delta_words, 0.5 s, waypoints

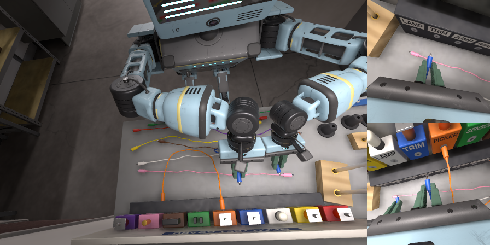R 87 564 73, 2 87 -49, -100 0 -3, 12. L 237 661 112, 6 87 -48, -100 2 -9, 12. Base. Camera 734, -13 91 40, 99 14 0

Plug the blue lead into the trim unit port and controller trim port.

R right 10 down 5 near 47 tipaway 0 close 12 L left 3 down 26 near 44 cw 3 close 12 B499500500
